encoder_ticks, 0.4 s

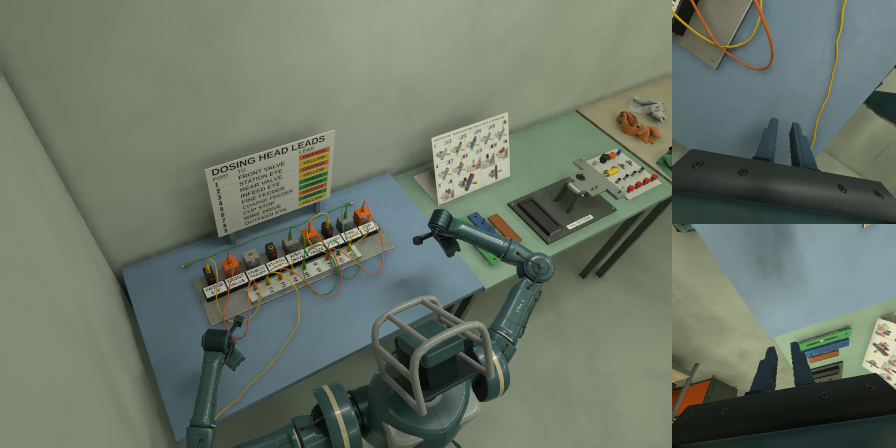R joints 129 52 -113 101 -84 111 -49, 440 -351 208, 1 -41 -91, 100 0 1, 20. L joints 80 95 -67 117 -82 89 -37, 360 418 112, 19 -10 -98, -86 -49 -11, 18. Torso joints 308. Base. Camera -248 413 1451, 57 -28 -77, -36 -93 7
3516,2642,762,3196,1087,3307,1487,20,2963,3124,1287,3383,1118,3066,1627,18,308,0,0,2048

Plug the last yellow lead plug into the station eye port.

3518,2640,763,3193,1088,3310,1485,20,2941,3167,1281,3448,991,3269,1629,18,306,0,0,2048
